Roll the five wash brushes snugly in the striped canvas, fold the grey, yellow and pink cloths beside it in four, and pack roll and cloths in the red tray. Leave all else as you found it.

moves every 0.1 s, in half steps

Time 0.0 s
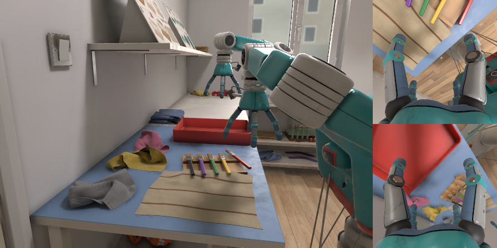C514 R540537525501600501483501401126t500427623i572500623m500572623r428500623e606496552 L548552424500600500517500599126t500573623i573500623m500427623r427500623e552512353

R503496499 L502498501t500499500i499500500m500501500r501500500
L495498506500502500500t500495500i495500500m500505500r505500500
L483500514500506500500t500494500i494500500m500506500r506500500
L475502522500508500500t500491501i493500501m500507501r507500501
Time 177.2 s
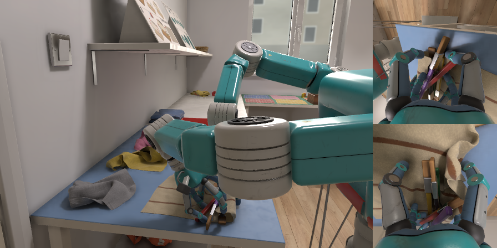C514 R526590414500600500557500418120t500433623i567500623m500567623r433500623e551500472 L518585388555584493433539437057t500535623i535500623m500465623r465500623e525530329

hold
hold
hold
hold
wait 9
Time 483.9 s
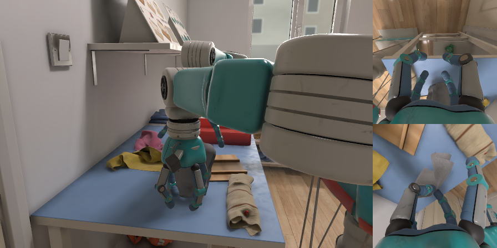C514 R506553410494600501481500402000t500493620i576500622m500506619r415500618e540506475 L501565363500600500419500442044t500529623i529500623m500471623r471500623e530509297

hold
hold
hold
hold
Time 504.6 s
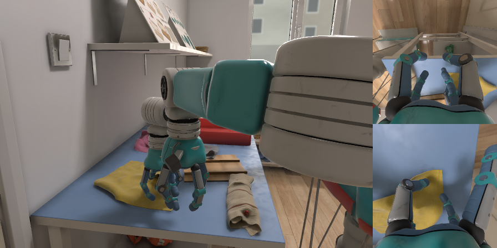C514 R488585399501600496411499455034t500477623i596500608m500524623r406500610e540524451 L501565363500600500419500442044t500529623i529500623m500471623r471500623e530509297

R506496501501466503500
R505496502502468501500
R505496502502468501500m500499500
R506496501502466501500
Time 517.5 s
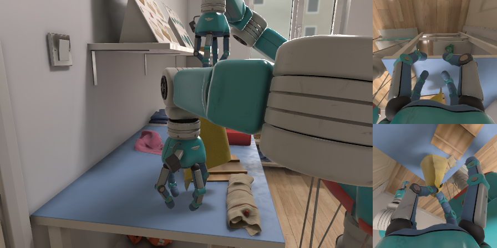C514 R518506418500600500597500476000t500495619i575500622m500508621r424500622e554475477 L501565363500600500419500442044t500529623i529500623m500471623r471500623e530509297

hold
hold
hold
hold
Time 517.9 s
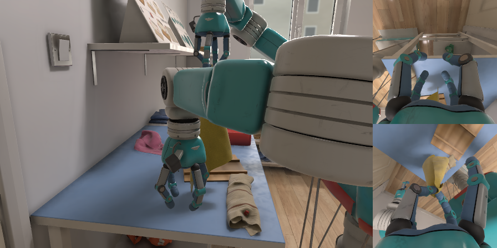C514 R518506418500600500597500476000t500495619i575500622m500508621r424500622e554475477 L501565363500600500419500442044t500529623i529500623m500471623r471500623e530509297

hold
hold
hold
hold
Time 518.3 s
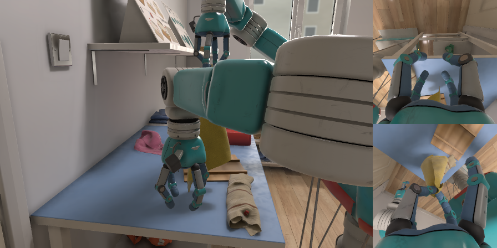C514 R518506418500600500597500476000t500495619i575500622m500508621r424500622e554475477 L501565363500600500419500442044t500529623i529500623m500471623r471500623e530509297

hold
hold
hold
hold
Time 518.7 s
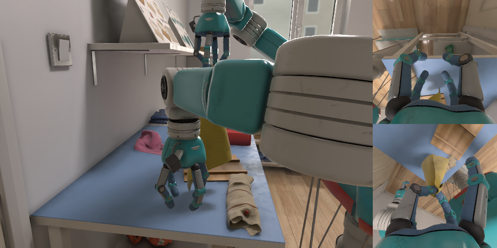C514 R518506418500600500597500476000t500495619i575500622m500508621r424500622e554475477 L501565363500600500419500442044t500529623i529500623m500471623r471500623e530509297

hold
hold
hold
hold
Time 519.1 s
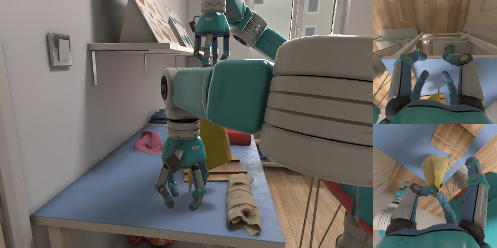C514 R518506418500600500597500476000t500495619i575500622m500508621r424500622e554475477 L501565363500600500419500442044t500529623i529500623m500471623r471500623e530509297

hold
hold
hold
hold
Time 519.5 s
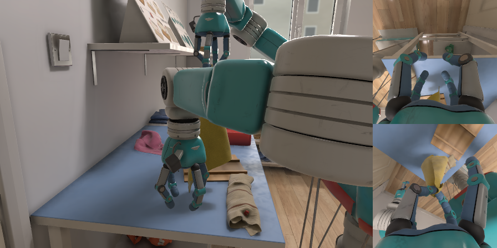C514 R518506418500600500597500476000t500495619i575500622m500508621r424500622e554475477 L501565363500600500419500442044t500529623i529500623m500471623r471500623e530509297

hold
hold
hold
hold
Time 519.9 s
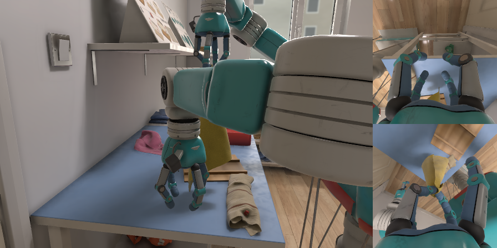C514 R518506418500600500597500476000t500495619i575500622m500508621r424500622e554475477 L501565363500600500419500442044t500529623i529500623m500471623r471500623e530509297

hold
hold
hold
hold
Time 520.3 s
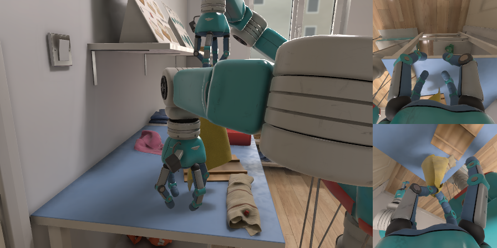C514 R518506418500600500597500476000t500495619i575500622m500508621r424500622e554475477 L501565363500600500419500442044t500529623i529500623m500471623r471500623e530509297

hold
hold
hold
hold
hold
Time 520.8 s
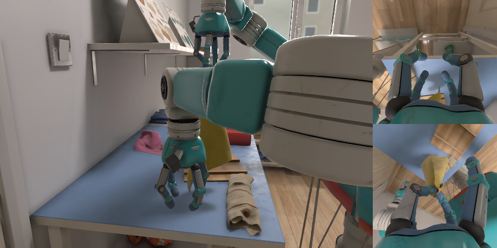C514 R518506418500600500597500476000t500495619i575500622m500508621r424500622e554475477 L501565363500600500419500442044t500529623i529500623m500471623r471500623e530509297

hold
hold
hold
hold
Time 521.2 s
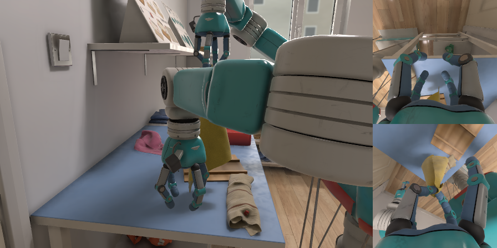C514 R518506418500600500597500476000t500495619i575500622m500508621r424500622e554475477 L501565363500600500419500442044t500529623i529500623m500471623r471500623e530509297

hold
hold
R503496499500504500500 L504494502507500499500
R503496499500508500500 L506492505515498500500
R503498499500516500500 L508490506518496499500
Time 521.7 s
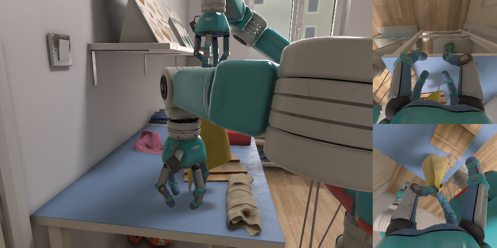C514 R518506418500600500596500473000t500495619i575500622m500508621r424500622e554475477 L502564364500600505419503442044t500529623i529500623m500471623r471500623e531509295

R503498499500524500500 L508490506518496499500
R500496500500532500500 L508490508518496499500
R500496500500538500500 L508492506516498498500m500499500
R503498499500544500500 L508492506516498498500
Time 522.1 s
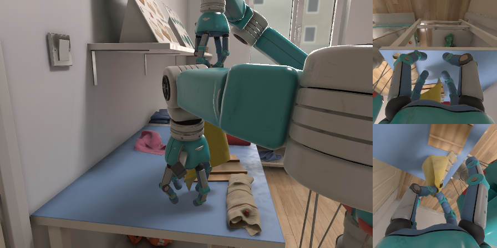C514 R518506418500600500588500452000t500495619i575500622m500508621r424500622e554475477 L503563366500598518420511441044t500529623i529500623m500471623r471500623e533511291

R503498499500548500500e509488500 L508490506518498499500
R503496499500554500500 L508492506518496499500
R503496499500558500500 L508492506517496501500
R502498501500562500500 L508492506515496500500
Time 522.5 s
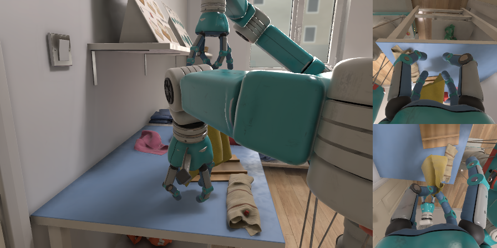C514 R518506418500600501563500422000t500495619i575500622m500508621r424500622e556472477 L504562367500595530422519441045t500529623i529500623m500471623r471500623e536512286

R502498501500566500500e511488500 L508490506516498498500t500501500
R503496499497572501500 L508490508518498499500
R503496499498574499500e513484499 L508492506518496499500
R502498501500578500500 L508492506518496499500
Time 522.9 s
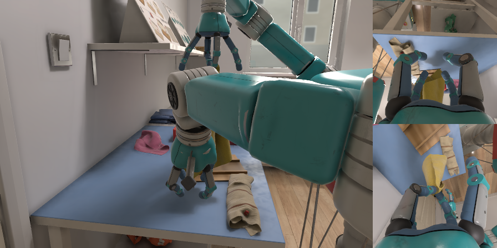C514 R518506418500600500516500401000t500495619i575500622m500508621r424500622e558469477 L506560369500591542423527442046t500530623i529500623m500471623r471500623e539514282

R503496499500580500500 L506492505518498499500i501500500m500499500r499500500
R503498499500580500500e513484495 L508492506516498498500
R503496499500582500500 L508492506516498498500
R503496499498584499500 L508492506518496499500
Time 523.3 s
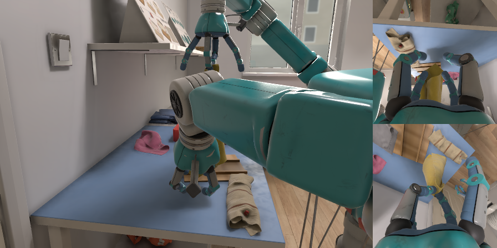C514 R518506418500600501458500409000t500495619i575500622m500508621r424500622e561466475 L507559371500585553425534444047t500530623i530500623m500470623r470500623e542515279

R503498499498584499500e516484494 L508492506518496499500
R502498501500584500500 L508490508517498501500
R503496499500586500500 L508490508517498501500t500501500
R503496499500586500500e516484489 L508492506516496498500
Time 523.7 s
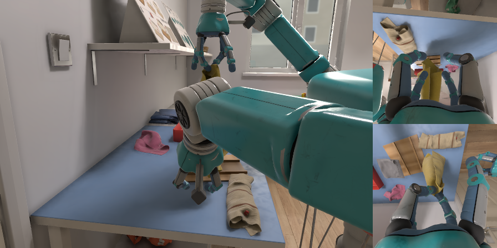C514 R518506418500600500413500451000t500495619i575500622m500508621r424500622e564463474 L508557372498577563426541447047t500530623i530500623m500470623r470500623e544517275

R502498501500584500500 L508492506516496498500
R503498499500580500500 L508492506518498499500
R503498499498580499500 L508492508518498499500
R501496498498578499500 L508492508518496499500
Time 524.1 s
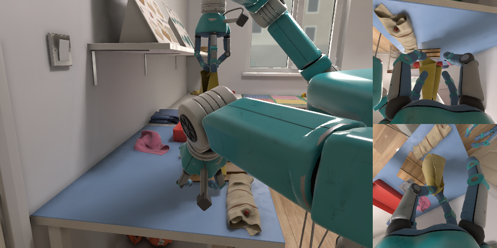C514 R518506418500600500400500510000t500495619i575500622m500508621r424500622e567460472 L510556374498569572427549451048t500531623i530500623m500470623r470500623e547520273

R502496501500576500500e503498499 L508492506516496498500i501500500r499500500
R503496499500572500500 L508492506516498498500
R502498501500570500500e496504505 L508492508518498499500
R502498501500566500500 L508492508518496499500
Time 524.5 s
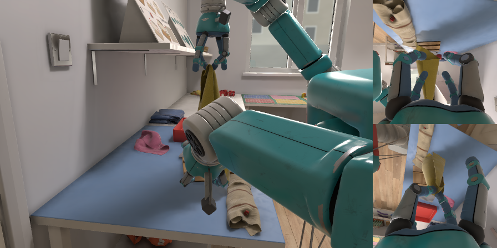C514 R518506418500600500420500560000t500495619i575500622m500508621r424500622e567460472 L511555376496559580429555456048t500531623i531500623m500470623r469500623e550522270

R502498501500562500500 L508492506517496501500m500499500
R503496499500556500500 L508492506517498501500
R503496499500552500500e497502503 L508492506516498498500
R502498501500546500500 L508492508516496498500
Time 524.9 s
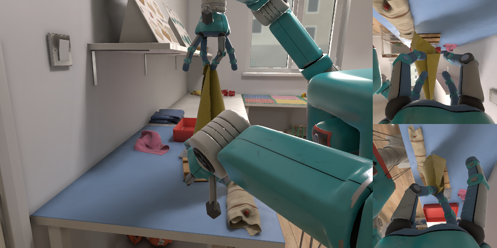C514 R518506418500600500452500587000t500495619i575500622m500508621r424500622e567459471 L512553377495549587430560462048t500531623i531500623m500469624r469500623e552526268

R501498503500540500500 L508492508518496499500t500501500
R503496499500534500500 L510492507518498499500
R503496497500528500500 L510492507518498499500
R502498501500520500500e497504503 L508492508518496499500
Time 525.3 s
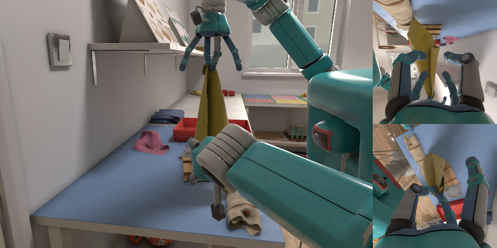C514 R518506418500600500476500597000t500495619i575500622m500508621r424500622e568459471 L514552379493537593431565468049t500532623i531500623m500469624r469500623e554530267

R502498501500514500500 L508492508515496500500
L505494504509498500500
hold
hold
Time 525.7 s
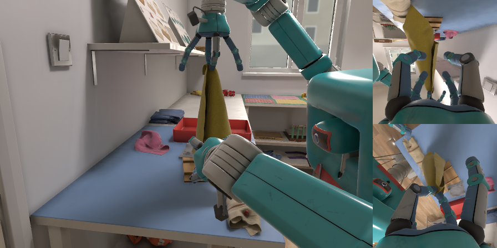C514 R518506418500600500482500598000t500495619i575500622m500508621r424500622e567459471 L514551380491530595432568472050t500532623i531500623m500469624r469500623e555533267

hold
hold
hold
hold
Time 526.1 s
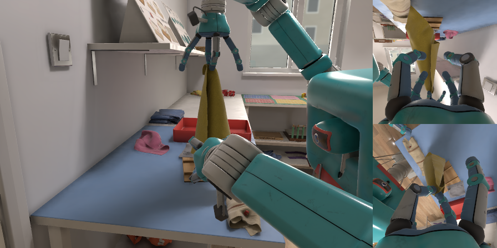C514 R518506418500600500482500598000t500495619i575500622m500508621r424500622e567459471 L514551380491531595432568472050t500532623i531500623m500469624r469500623e555533267

hold
hold
hold
hold
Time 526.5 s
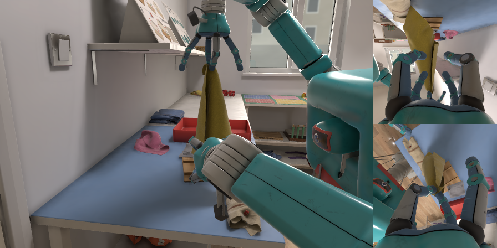C514 R518506418500600500482500598000t500495619i575500622m500508621r424500622e567459471 L514551380491531595432568472050t500532623i531500623m500469624r469500623e555533267

hold
hold
hold
hold
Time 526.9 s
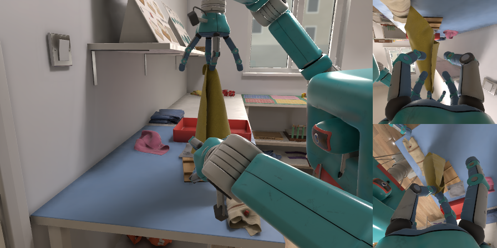C514 R518506418500600500482500598000t500495619i575500622m500508621r424500622e567459471 L514551380491531595432568472050t500532623i531500623m500469624r469500623e555533267

hold
hold
hold
hold
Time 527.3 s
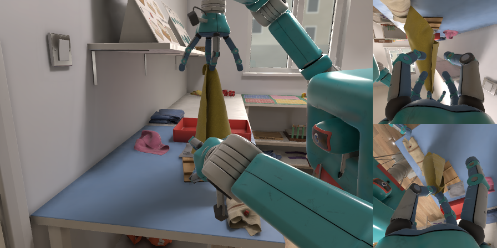C514 R518506418500600500482500598000t500495619i575500622m500508621r424500622e567459471 L514551380491531595432568472050t500532623i531500623m500469624r469500623e555533267

hold
hold
hold
hold
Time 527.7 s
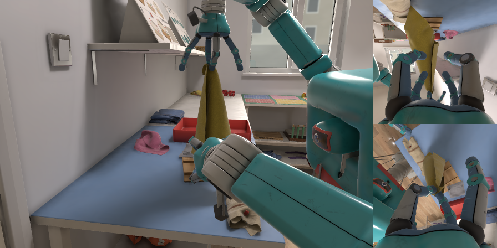C514 R518506418500600500482500598000t500495619i575500622m500508621r424500622e567459471 L514551380491531595432568472050t500532623i531500623m500469624r469500623e555533267

hold
hold
hold
hold
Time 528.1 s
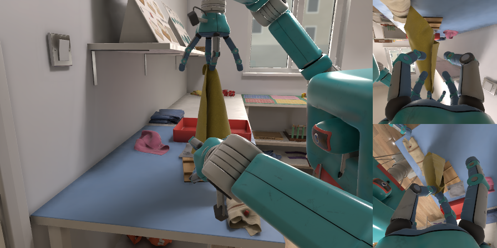C514 R518506418500600500482500598000t500495619i575500622m500508621r424500622e567459471 L514551380491531595432568472050t500532623i531500623m500469624r469500623e555533267

hold
hold
hold
hold
hold
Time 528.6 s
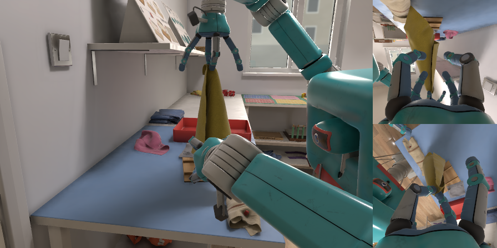C514 R518506418500600500482500598000t500495619i575500622m500508621r424500622e567459471 L514551380491531595432568472050t500532623i531500623m500469624r469500623e555533267

hold
hold
hold
hold
hold
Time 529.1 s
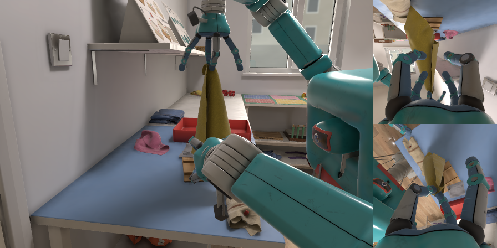C514 R518506418500600500482500598000t500495619i575500622m500508621r424500622e567459471 L514551380491531595432568472050t500532623i531500623m500469624r469500623e555533267

hold
hold
hold
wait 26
L506498516500496500500t500499500
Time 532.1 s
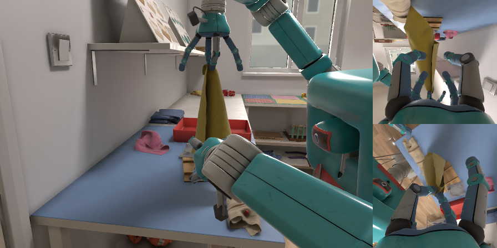C514 R518506418500600500482500598000t500495619i575500622m500508621r424500622e567459471 L514551380491531595432568472050t500532623i531500623m500469624r469500623e555533267

L509498530500490500500t500498499i498500499m500503499r502500499
L510496537499488502500t500498500i499500500m500501500r501500500
L510496537499488502500i499500500m500502500
Re502500501 L510498533500492500500t500496499i494500499m500506499r506500499e466408533
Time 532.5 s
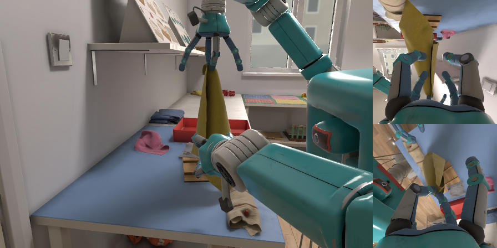C514 R518506418500600501482500598000t500495619i575500622m500508621r424500622e567459471 L516551387484531594434567467046t500530623i530500623m500470623r470500623e550523270

L507498523501494498500t500499500i499500500m500501500r501500500e473398536
L507498518e475398546
L506498516500496500500i501500500r499500500e478402549
L503500519498492499500m500499500e478414560
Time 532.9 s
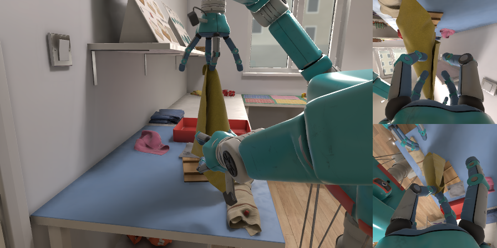C514 R518506418500600501482500598000t500495619i575500622m500508621r424500622e567460471 L517551392481530594435568465043t500529623i528500623m500472623r472500623e544503280

L501502527498488499500t500499500i499500500m500501500r501500500
L501506533497486501500t500496499i495500499m500506499r504500499
L498504534497486501500t500498500i499500500m500502500r500500501
L497504536499488502500t500497499i496500499m500505499r504500499
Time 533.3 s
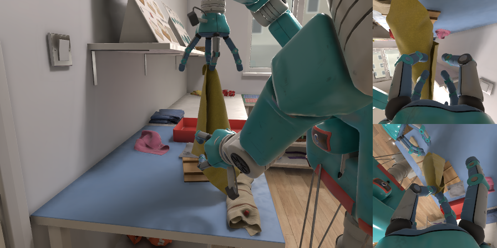C514 R518506418500600500482500598000t500495619i575500622m500508621r424500622e567460471 L516552399472531591439567459038t500526623i526500622m500475623r474500622e538491294

L495506535500490500500t500500501i501500501m500499501r500500501
L493508530500492500500
L494506524
L496504520t500501500m500499500
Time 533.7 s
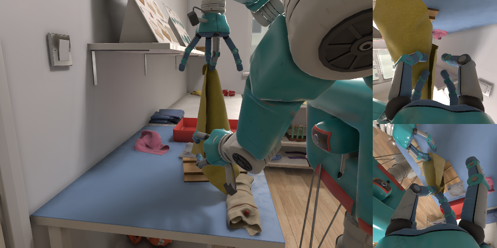C514 R518506418500600500482500598000t500495619i575500622m500508621r424500622e567459471 L515554405467531589441567455039t500526624i526500623m500474624r474500623e534489304

L497502516e491498525
L500500511
L500498504
hold
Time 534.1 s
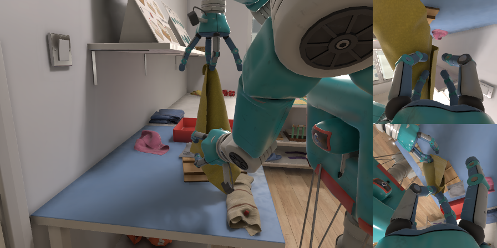C514 R518506418500600500482500598000t500495619i575500622m500508621r424500622e567459471 L514555408467531589441567455040t500527623i527500623m500474623r473500623e533489307

hold
hold
hold
hold
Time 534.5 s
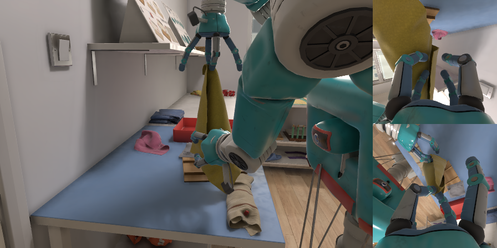C514 R518506418500600500482500598000t500495619i575500622m500508621r424500622e567459471 L514555408467531589441567455040t500527623i527500623m500474623r473500623e533489307

hold
hold
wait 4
L498498505500498500500
L495500511500496500500t500499500
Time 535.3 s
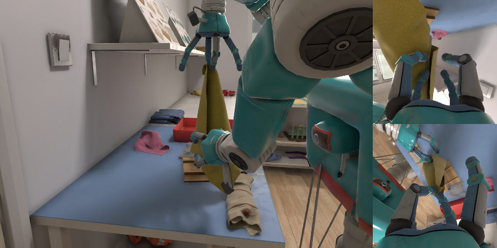C514 R518506418500600500482500598000t500495619i575500622m500508621r424500622e567459471 L513555408467531589441567455040t500527623i527500623m500474623r473500623e532489307

L494502513500494500500
L494502513500494500500
L496502514499494502500
L494500513499494502500i499500500r501500500
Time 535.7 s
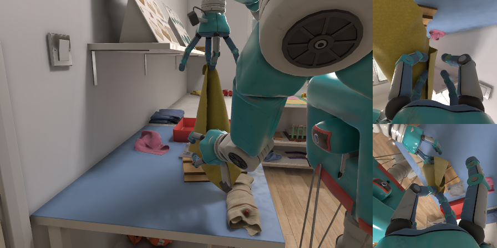C514 R518506418500600500482500598000t500495619i575500622m500508621r424500622e567459471 L512556411463531588443567452039t500526623i527500623m500474623r473500623e531489312

L494502513500494500500
L494502513500494500500
L494502513500494500500
L494500513500494500500
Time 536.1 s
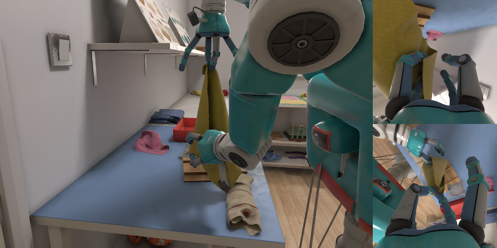C514 R518506418500600500482500598000t500495619i575500622m500508621r424500622e567459471 L510557413459531586445567450039t500526623i526500623m500474623r474500623e530489317

hold
hold
hold
hold
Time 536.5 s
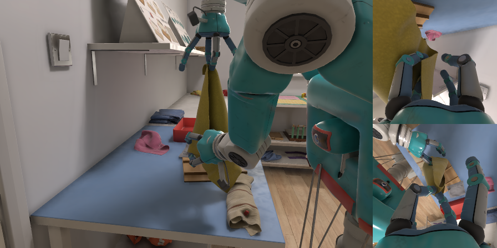C514 R518506418500600500482500598000t500495619i575500622m500508621r424500622e567459471 L510557414458531585446567449039t500526623i526500623m500474623r474500623e530488318

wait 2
Lt500499500i499500500m500501500r501500500
Lt500497499i495500499m500505499r505500499
L502496501t500490497i487500495m500514495r513500495
Lt500496499i494500498m500506498r506500498
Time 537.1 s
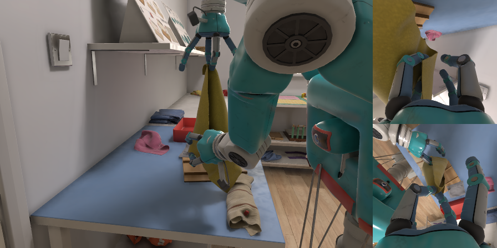C514 R518506418500600500482500598000t500495619i575500622m500508621r424500622e567459471 L510557414458531585446567449031t500523622i522500622m500478622r479500622e530488318

Lt500491497i488500495m500512495r512500495
Lt500503501i504500502m500496502r496500502
Lt500499500i499500500m500501500r501500500
L502496501t500501503i504500504m500496504r496500504
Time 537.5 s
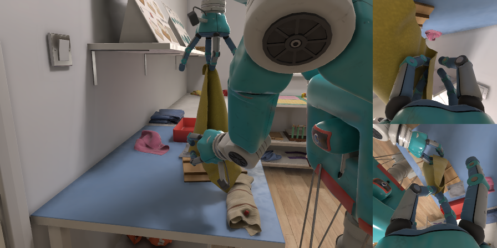C514 R518506418500600500482500598000t500495619i575500622m500508621r424500622e567459471 L510557415458531585446567449023t500519622i517500621m500483621r483500621e530488318

Lt500498499i497500499m500503499r503500499
Lt500490495i485500493m500515493r515500493
L502496501t500496498i496500498m500505498r504500498
Lt500493497i491500496m500509496r509500496
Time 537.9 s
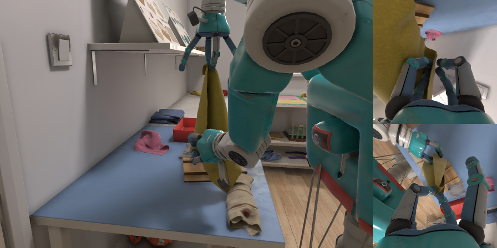C514 R518506418500600500482500598000t500495619i575500622m500508621r424500622e567459471 L510557415458531585446567449009t500513619i509500618m500491618r491500618e530488319

Lt500506503i507500504m500494504r493500504
Lt500497499i494500498m500506498r506500498
L503496499t500504504i507500505m500494504r493500504
Lt500497499i496500498m500505498r505500498
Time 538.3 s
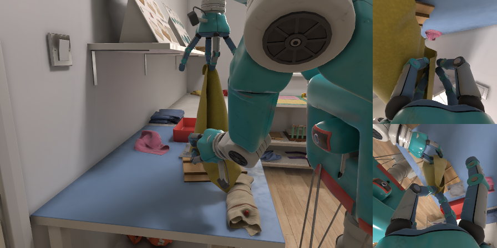C514 R518506418500600500482500598000t500495619i575500622m500508621r424500622e567459471 L510557415458531585446567449009t500513620i509500619m500490620r490500620e530488319

Lt500503503i507500504m500493504r494500504
Lt500497499i496500499m500504499r504500499
L502496501t500500502i504500503m500496503r497500503
Lt500494497i492500496m500509496r508500496
